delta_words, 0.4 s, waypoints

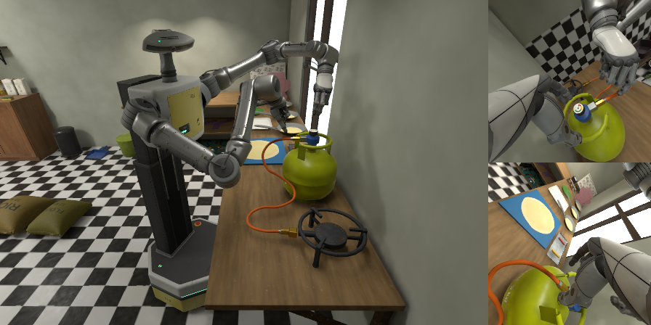R 163 383 1001, 41 91 -5, 12 0 99, 39, tips 12 12 134, 16 89 135, 7 47 80, -10 44 71. L 302 320 1043, -11 99 1, 13 0 99, 72, tips 11 -7 134, 25 -95 135, 7 -95 136, -11 -43 71. Base. Camera 732, -1 49 87, 100 3 0

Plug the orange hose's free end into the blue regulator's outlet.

R left 32 up 22 near 12 tipaway 0 open 1t500500500i500501500m500500500r500500500 L right 0 tipaway 0 open 1t500500500i500500500m499500500r500500500 B500500500
